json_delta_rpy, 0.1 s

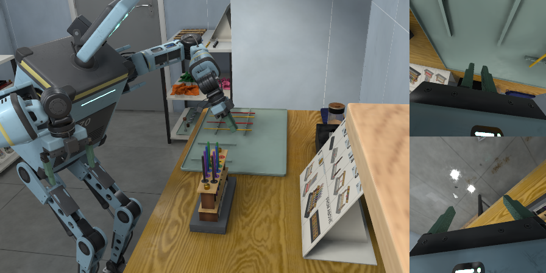R 379 -329 233, 0 0 -100, 25 97 0, 110. L 541 345 108, 50 6 -87, -24 97 -7, 18. Base. Camera 1217 -954 804, -48 76 -45, 86 51 -5

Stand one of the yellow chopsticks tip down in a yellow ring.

{"left": {"position": {"x": -7.0, "y": 20.4, "z": -8.4}, "rotation": {"roll": -0.7, "pitch": 3.8, "yaw": 0.6}}}
